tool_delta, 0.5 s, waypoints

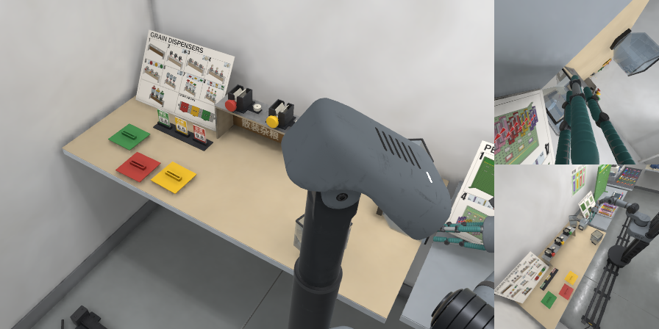R 559 1086 845, -72 52 47, -55 0 -83, 30. Base. Camera 1164, 0 69 72, 100 1 0

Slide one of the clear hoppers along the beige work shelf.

R500501532 B500500500
